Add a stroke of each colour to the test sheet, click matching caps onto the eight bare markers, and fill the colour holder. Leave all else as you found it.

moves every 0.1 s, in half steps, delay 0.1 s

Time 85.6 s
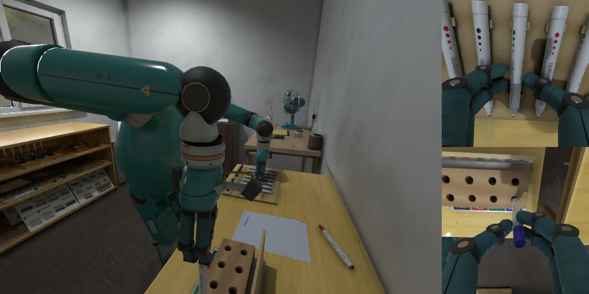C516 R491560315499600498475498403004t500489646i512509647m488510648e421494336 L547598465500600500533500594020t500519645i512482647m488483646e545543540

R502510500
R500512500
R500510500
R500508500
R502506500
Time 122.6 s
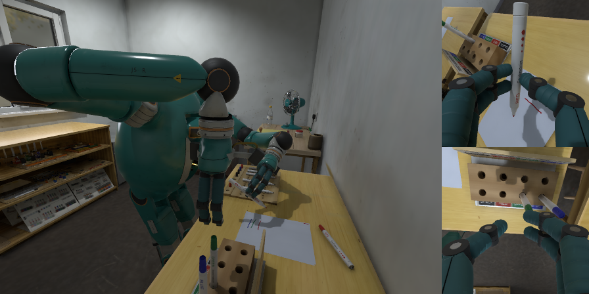C516 R496555335499600497482497402020t500481646i512518647m488518647e422495335 L523576393444559441482561577007t500513645i512489646m488489646e532557498

R502500602502474500500 L528484544500522470500
R504500608502472500500 L528490544500522470500
R504502610502472500500 L528494546502524470500
R506508610502472500500 L528498546502524468500
R508514608502472502500 L528498546500524468500e524472530
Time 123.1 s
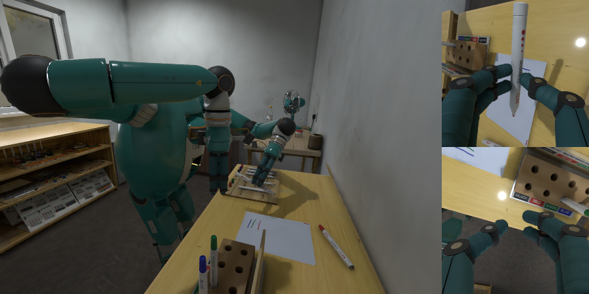C516 R497556363500600497507497400018t500482646i512517647m488517647e427499334 L531574406452574453516560578007t500513645i512489646m488489646e539550504

R512520608502472502500 L528498546500522470500
R516524608502472500500 L528496548502522470500
R516524608502470500500 L528498548502524470500
R516526606502470500500 L528498546502524470500
R516526606502472500500 L528500546502522470500
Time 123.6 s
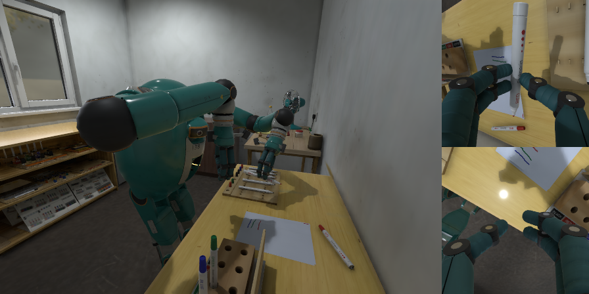C516 R501561392500600498533498406018t500482646i512517647m488517647e451514335 L539574419466586462549551571007t500513645i512489646m488489646e544544512

R516526606502472500500e606524548 L528498546500522468500
R516528608502472500500e604508556 L526498548500524468500
R516528606502472500500 L526498548502524470500
R516534604502472500500 L526500548502522470500
R516540600502472500500 L526500546500522470500
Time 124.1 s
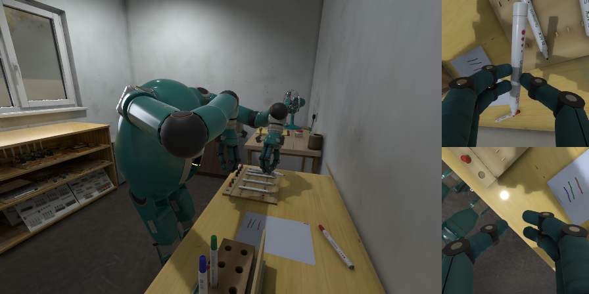C516 R505569421500600499557499418018t500482646i512517647m488517647e480521349 L547573431485593468575532558007t500513645i512489646m488489646e547539522

R516548596502472500500 L526500546500522470500
R514554590502472500500 L526498548502522470500
R512552578502474498500 L526500546502522470500
R510546564502478498500 L524500542502520472500
R506534546502486500500 L516500532500516480500
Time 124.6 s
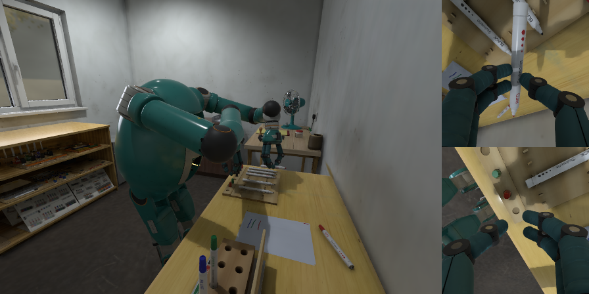C516 R509582444500600499576500434018t500482646i512517647m488517647e497532370 L555573444506595469591508541007t500513645i512489646m488489646e548536534

R504522530502490500500 L510500520500510486500
R502510514 L506500508
hold
L500500500500500500500
hold
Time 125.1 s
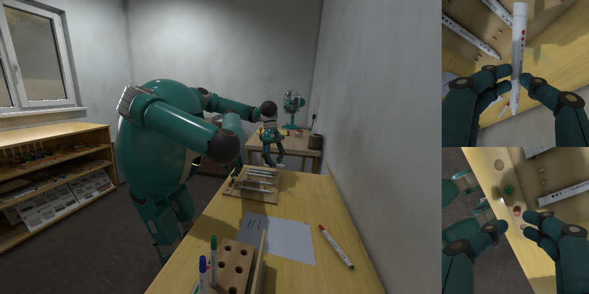C516 R510586450500600500580500439018t500482646i512517647m488517647e500535376 L557573447512594468593500535007t500513645i512489646m488489646e548535540

R500502500
R500506500
R500512500
R500522500
R500528500
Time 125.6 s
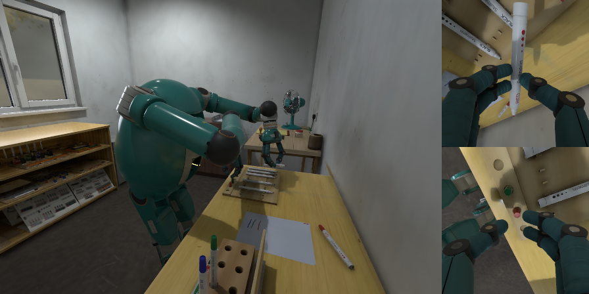C516 R510588449500600500579500439018t500482646i512517647m488517647e500536376 L557573448512594468594500535007t500513645i512489646m488489646e547535540

R500532500
R500534500
R500530500
R500522500
R500514500
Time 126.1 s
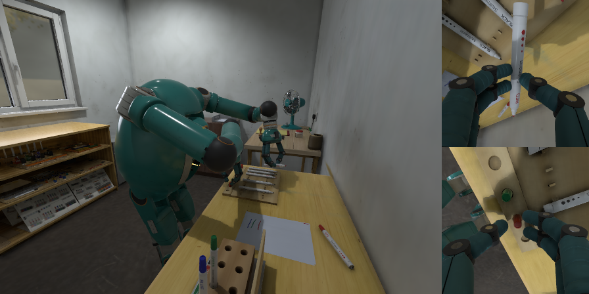C516 R510596450500600500580500439018t500482646i512517647m488517647e498541376 L557573448512594468594500535007t500513645i512489646m488489646e547535540

R500508500
R500504500
hold
Rt500505500i500495500m500494500
Rt500506500
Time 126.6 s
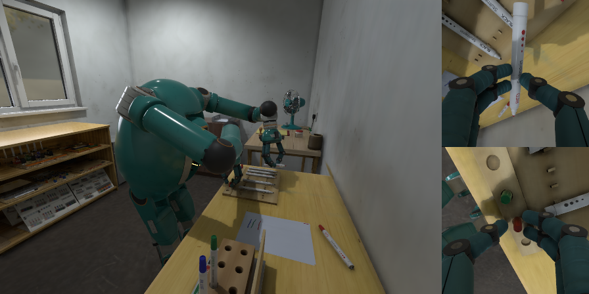C516 R510598450500600500579500439018t500482646i512517647m488517647e497542376 L557573448512594468594500535007t500513645i512489646m488489646e548535540

Rt500506500i500494500m500493500
Rt500506500i500494500m500493500
Rt500506500i500494500m500493500
Rt500506499i500494499m500494499
Rt500503498i500498499m500496498
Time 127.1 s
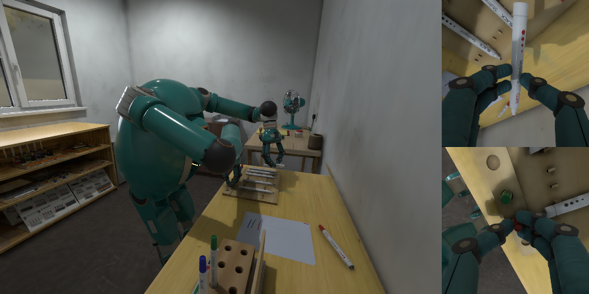C516 R510598450500600500579500439001t500490646i512508647m488509648e497542376 L557573448512594468594500535007t500513645i512489646m488489646e548535540

Rt500504498i500499499m500495498
Rm500495497
hold
hold
R500496500
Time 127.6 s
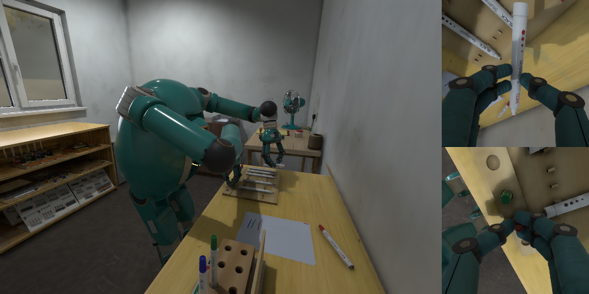C516 R510598450500600500579500439000t500491646i512507646m488508647e497542376 L557573448512594468594500535007t500513645i512489646m488489646e548535540

R500490498
R500480496500502500500 L498500494496502500500
R498468494500504500500 L494500488492504498500
R496450484502508502500 L486502478486506496500
R494436474506514504500 L478504470480508496500
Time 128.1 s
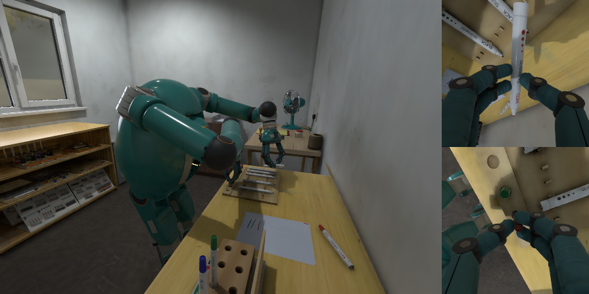C516 R509592448500600501578500438000t500491646i512507646m488508647e498540375 L556573446512593464594500534007t500513645i512489646m488489646e547536540

R492426458508522504500e482458450 L474506458472510496500
R492422446510526506500e470454438 L470506450468512494500
R496422434510530506500 L466506448466512494500
R502430424512534508500 L464508446464514494500
R512440416512536508500 L466510446464514492500
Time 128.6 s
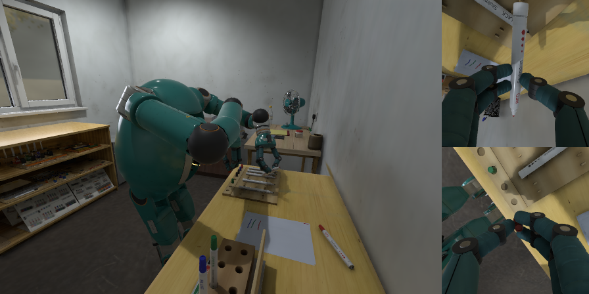C516 R508572435497600510562509422000t500491646i512507646m488508647e491530361 L548575433511579440597504523007t500513645i512489646m488489646e544545542

R520448410512536508500 L466510446464514492500
R528454406512536506500 L466512446464514494500
R534460406512536506500 L466516446464512494500
R544466412512536508500 L466516446464512494500
R554474420512534508500 L468516450466512494500
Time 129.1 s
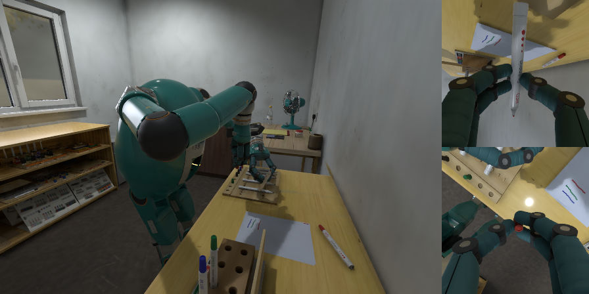C516 R515559411497597523531523408000t500491646i512507646m488508647e471521343 L539577418506554416599503510007t500513645i512489646m488489646e536559541

R560488436512532506500 L474520458472510494500
R562500454510530504500 L480524466478508496500
R558508472508524504500 L486524478484506496500
R548512486506518502500 L492522488490504498500
R530514494502512500500 L496516494
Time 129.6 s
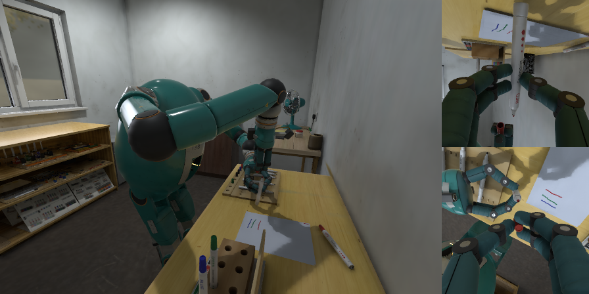C516 R530558398499594533505533406000t500491646i512507646m488508647e468520341 L533582408501535406600500501007t500513645i512489646m488489646e529568538

R514510498500506500500 L498510498
R506506500 L498506500
hold
hold
hold
R498502502
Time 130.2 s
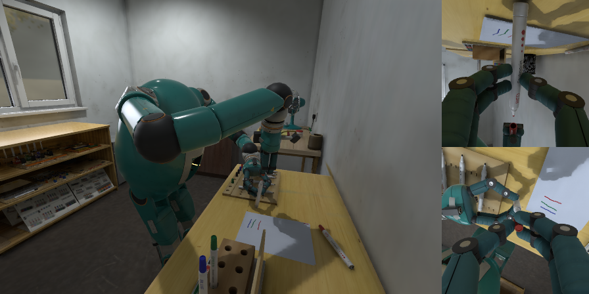C516 R533560397500594534501534406000t500491646i512507646m488508647e470522343 L532584408501534406600500501007t500513645i512489646m488489646e528569538

R498506502
R500510504500500498500
R500514506498500498500
R498518508
R498520508498502498500
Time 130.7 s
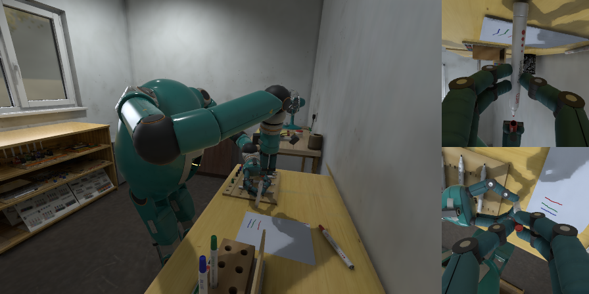C516 R533561398501594533501533406000t500491646i512507646m488508647e470523343 L532584408501535406600500501007t500513645i512489646m488489646e528569538

R498522506
R500522506
R500520508
R500516508 Lt500477488i500521489
R500512506
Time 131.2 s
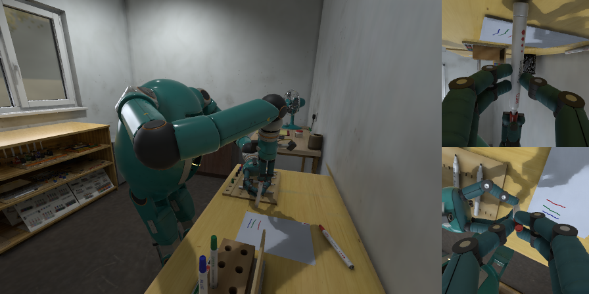C516 R533567400502595532501532405000t500491646i512507646m488508647e469525343 L532584408501535406600500501007t500513645i512489646m488489646e528569538

R500508502
Rt500504498m500496499
hold
hold
Rt500501499m500498499
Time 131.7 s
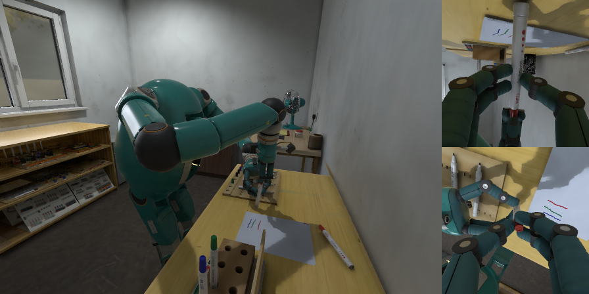C516 R533569401502595532501532405000t500492645i512507646m488509647e469526343 L532584408501535406600500501007t500513645i512489646m488489646e528569538

Rt500499500m500499499
Rt500498500i500502500m500501499
Rt500497500i500503500m500503500
Rt500496500i500505500m500504500
Rt500492500i500509500m500508500
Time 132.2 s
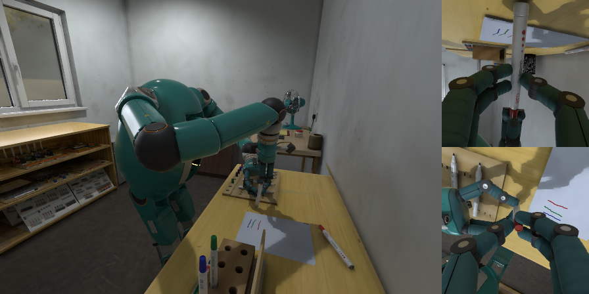C516 R533569401502595532501532405003t500490645i512508646m488510647e469526343 L532584408501534406600500501007t500513645i512489646m488489646e528569538

Ri500510500m500508499
Ri500509500m500507499
Ri500503501m500502500
Ri500499500m500499500
R500504502t500495500i500503500m500503500
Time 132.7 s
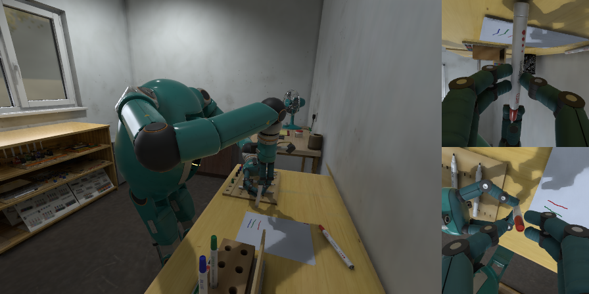C516 R533569401502595532501532405020t500482645i512519646m488519646e469526343 L532584408501535406600500501007t500513645i512489646m488489646e528569538

R500512504502500502500
R500524506504498502500
R502538508506498502500
R502550512
R502558518504500502500
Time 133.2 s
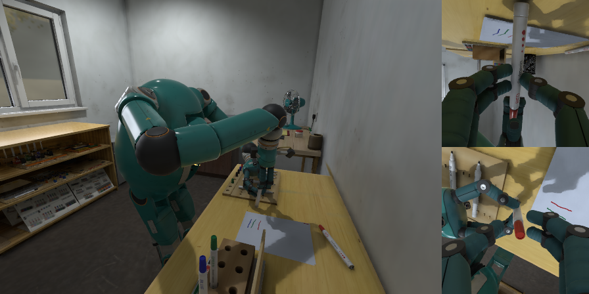C516 R533574402501594535501535406028t500477645i512522646m488522646e469529344 L532584408501535406600500501007t500513645i512489646m488489646e528569538

R500558522
R500554520
R500544516
R500534512
R500522510
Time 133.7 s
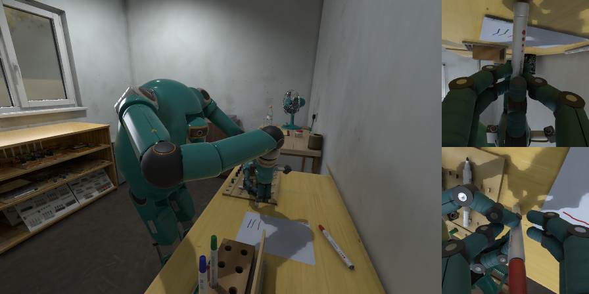C516 R533588407499593536501536407028t500477645i512522646m488522646e470537347 L532584408501535406600500501007t500513645i512489646m488489646e528569538

R500518508
R498518506
R498522506
R498524508
R496526510
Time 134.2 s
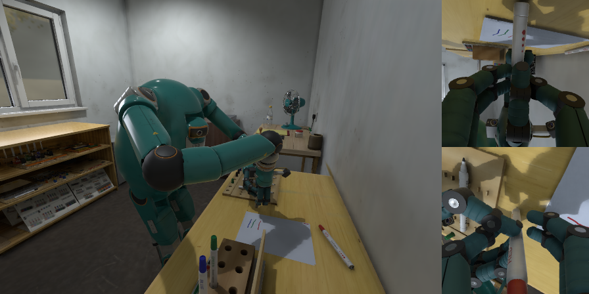C516 R534591408501593536501536407028t500477645i512522646m488522646e470539347 L532584408501535406600500501007t500513645i512489646m488489646e528569538

R494522508
R494516504
R496504500
R498486494
R500466488
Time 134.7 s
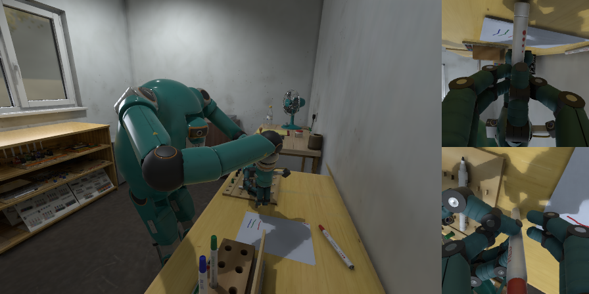C516 R533591408500593536501536407028t500477645i512522646m488522646e470539347 L532584408501534406600500501007t500513645i512489646m488489646e528569538

R500448482
R498444482
R500452484
R500466488t500505500i500496500m500496500e498474494
R500478494
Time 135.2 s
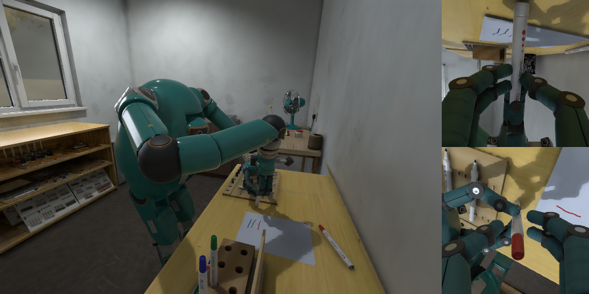C516 R533578404500593536501536407028t500477645i512522646m488522646e470533345 L532584408501535406600500501007t500513645i512489646m488489646e528569538

R500488496i500496500m500496500
Rt500503499
Rt500501500
R500500500t500503499i500499500m500498500
Rt500502500i500498500m500497500
R500500500t500504500i500496500m500496500
Rm500496500
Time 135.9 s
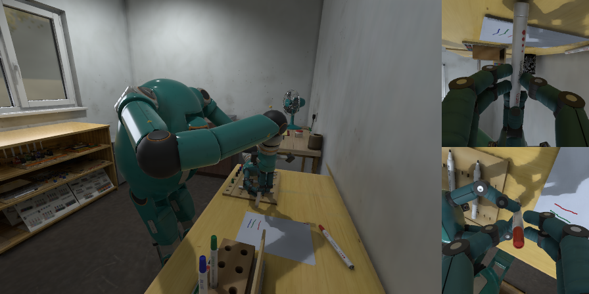C516 R533576403500593536501536407016t500484645i512517646m488516646e469530344 L532584408501535406600500501007t500513645i512489646m488489646e528569538

Rt500504500i500496500m500496500
Rt500504500i500496500m500496500
Rt500504500i500496500m500495500
Rt500499500i500496500m500501500
Ri500496500
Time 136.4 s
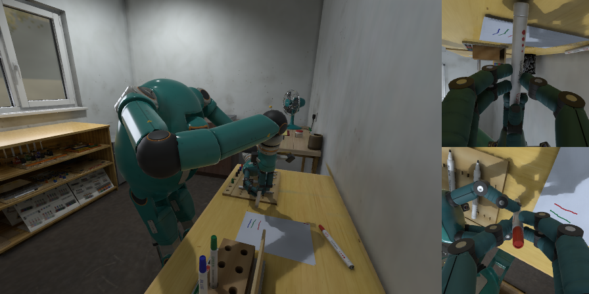C516 R533576403500593536501536407007t500488645i512511646m488512647e469530344 L532584408501535406600500501007t500513645i512489646m488489646e528569538

Ri500496500
Ri500495500
Ri500498500m500499500
Rt500503499i500498499m500497499
hold
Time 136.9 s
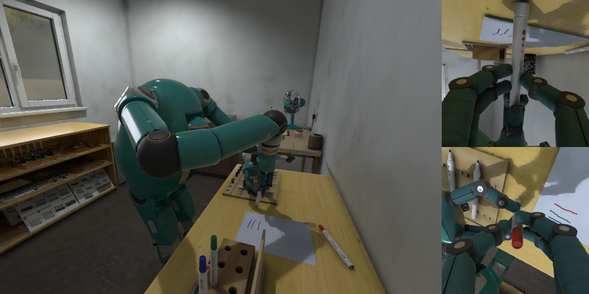C516 R533576403500593536501536407006t500487645i512507647m488513647e469530344 L532584408501534406600500501007t500513645i512489646m488489646e528569538

Rm500497499
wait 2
Lt500488495i500511495m500510496
L500500502t500501500i500501500m500501500
Lt500501500i500499500m500499500
Rt500503499 L502498504t500502500i500497500m500497500
R500496492 L500498508t500503500i500496500m500496500
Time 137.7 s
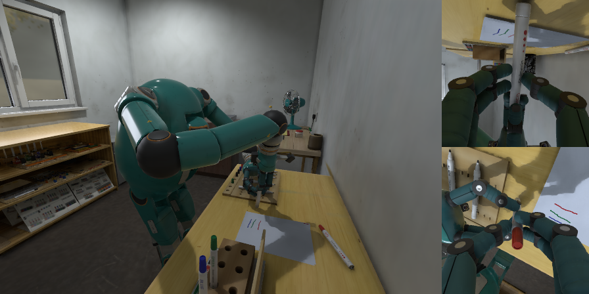C516 R533576403500593536501536407005t500488645i512507646m488512646e469530344 L532584408501534406600500501011t500516645i512488646m488487647e528569538

R498492482 L500494514
R492484468496502500500 L500492522504496502500i500496500m500497500e490508516
R484476454492506500500 L500488526510490506500m500497500
R468466440484510502500 L496488526516484512500
R452458432476514504500 L498486524520480514500
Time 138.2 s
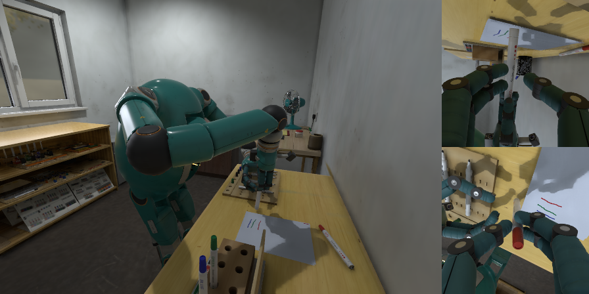C516 R531572395501595532498532405005t500488645i512507646m488512646e466528342 L533582413504539408600503506019t500519646i512483646m488483646e527570542

R442456428472518504500 L500488522522476516500i500499500
R438456426470520504500i500498499m500497499 L500488522524476518500
R436456424470520506500t500503499 L500486520524476518500
R438460422472518506500m500496499 L500486520524476516500
R444470416478514504500 L500488520524474516500
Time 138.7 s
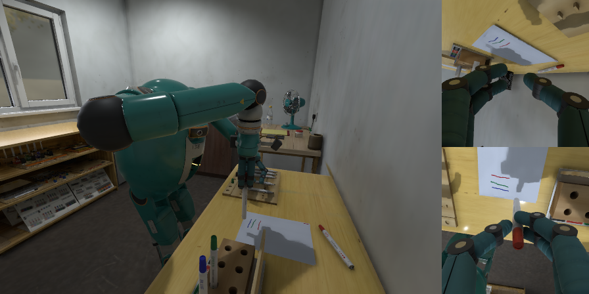C516 R515560374500600507481507402004t500488645i512507646m488512646e451514335 L533579420515559420595515529020t500519646i512482646m488482647e525572538

R450482410484510504500 L500488520526474518500
R456494404t500502499i500499500m500497499 L500488520526476518500
R462502402 L500490520524476518500
R470504412 L500496520524476518500
R476504426498500500500 L500502520526476518500
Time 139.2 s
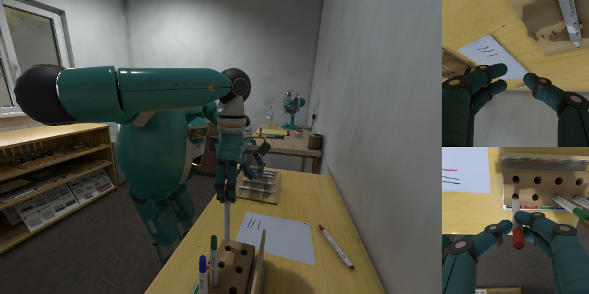C516 R502557349498600498475497403004t500488645i512507646m488512647e432503333 L533577426520577440582520553020t500519646i512482646m488482647e530569528

R484506450 L502508518526476516500
R490504472 L502512518524476516500
R496502488 L500512518524476518500e516478470
L500512518526474518500e530460478
L502512518526474518500e536450484
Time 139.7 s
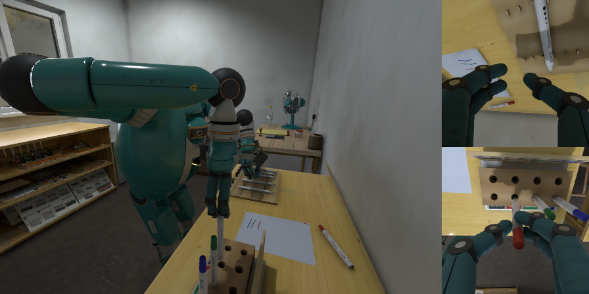C516 R499558340498600497475496403004t500488645i512507646m488512647e426499334 L533579431518590461567518572020t500519646i512482646m488482647e533564518

L502512518524476518500e532448488
L502512520524476518500e530450488
L504512520524476516500e528450488
L502512518524478516500e522458488
L502510516520480516500e516464488
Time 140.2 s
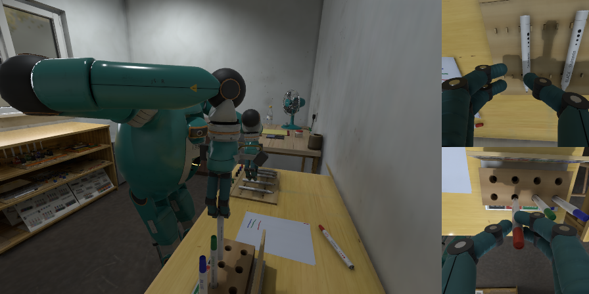C516 R499558340498600497475496403004t500488645i512507646m488512647e426499334 L533583437508599489544507590020t500519646i512482646m488482647e541551515

L502508512516484512500e510474492
L502506508510488508500e506482494
Le504490496
L500502502502498502500
hold
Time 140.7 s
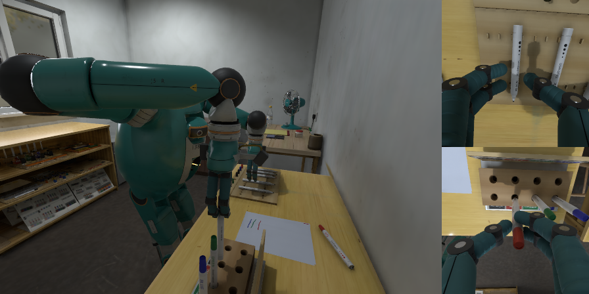C516 R499558340498600497475496403004t500488645i512507646m488512647e426499334 L533585440500600499533500594020t500519646i512482646m488482647e544545513

hold
R500502500 L502506498
R502504500 L506514496e504490502
R502508500 L512526494500502500500e508484504
R504510498 L518532494e504492504
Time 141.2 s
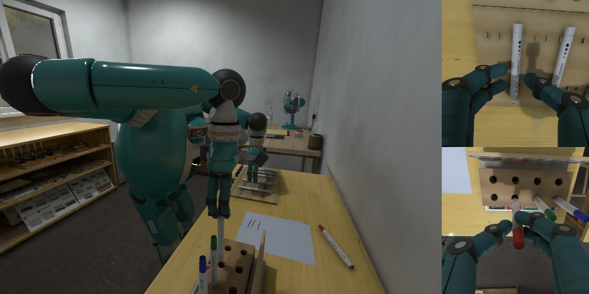C516 R499559340498600497475496403004t500488645i512507646m488512647e426499334 L534587439500600500533500594020t500519646i512482646m488482647e544544513

R504514498 L518538494
R502514500 L514538496
R500516500 L506534498
R500516500 L502526498
R502512500 L500518500
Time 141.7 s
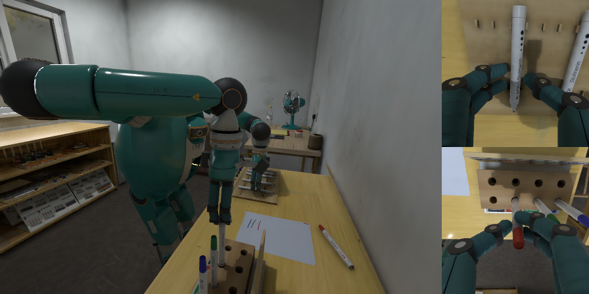C516 R500563340498600497475496403004t500488645i512507646m488512647e427500334 L537596438500600500534500594020t500519646i512482646m488482647e544545513

R500508500 L500512500
hold
R500500500
Lt500501500
hold
R500500500 Lt500496500i500504500m500504500
R500504500
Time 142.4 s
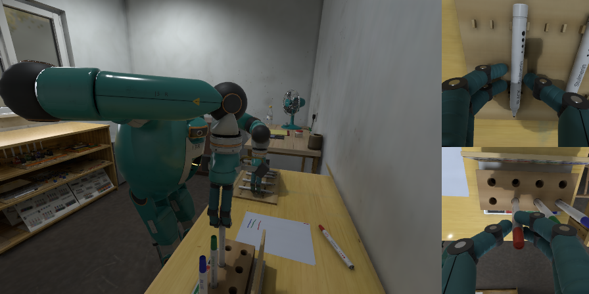C516 R500564340498600497475496403004t500488645i512507646m488512647e427501334 L537598438500600500534500594020t500519645i512482646m488482646e543546513

R500510500 Lt500495500i500504500m500504500
R500516500 Lt500495500i500505500m500505500
R500522500502500500500 Lt500495500
R500524498 Lt500499500i500502500m500502500
R500524498 Lt500490495i500506497m500506497
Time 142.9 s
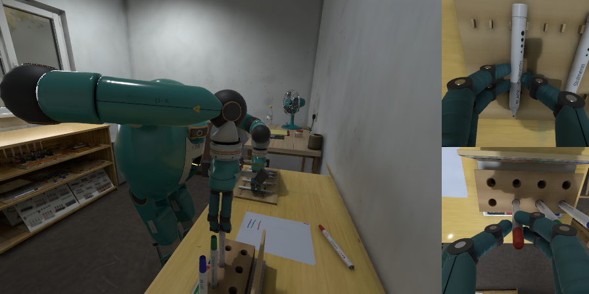C516 R500568340498600497475497403004t500488645i512507646m488512647e427502334 L538598438500600500534500594011t500515646i512487647m488487647e543546513

R502518498 Lt500481491i500514494m500514494
R502512500t500502500i500499500 Lt500474486i500519491m500519491
R500508500t500501500i500499500m500499500 L500502500
R500506500t500499500i500501500m500501500 Li500519491m500519491
R500502498t500498500i500503500m500502500
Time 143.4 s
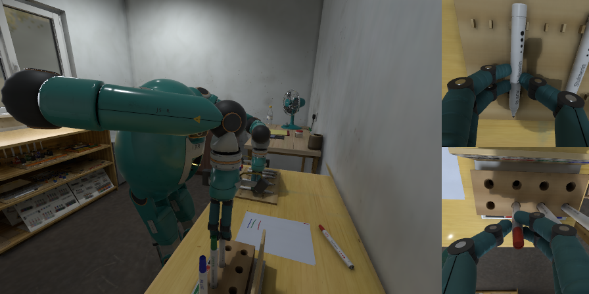C516 R500572339498600497475497403005t500488645i512507647m488512647e427504333 L538598438500600500534500594008t500513645i512488646m488488646e543546513

R500498496t500496500i500504500m500504500
R498492496t500495500i500505500m500505500
R498486496i500509500
R500482498m500502500 L500496500
R500480498 L500488498
